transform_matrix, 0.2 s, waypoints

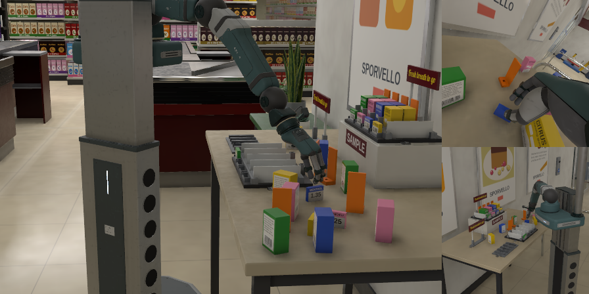R -99 -727 910, 20 -16 -97, -54 -84 3, 22, tips 15 28 125, 21 65 126, 4 65 126. Base. Camera -1449 -1330 1348, 81 54 -24, 56 -83 1
matrix: 0.816 -0.542 0.203 -0.099 -0.517 -0.840 -0.164 -0.727 0.259 0.029 -0.965 0.910; gripper: 0.022; thumb: 0.015 0.028 0.125; index: 0.021 0.065 0.126; middle: 0.004 0.065 0.126
base: 0.000 0.000 0.000

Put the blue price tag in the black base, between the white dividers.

matrix: 0.838 -0.512 0.188 -0.099 -0.493 -0.859 -0.140 -0.728 0.233 0.025 -0.972 0.895; middle: 0.004 0.066 0.126
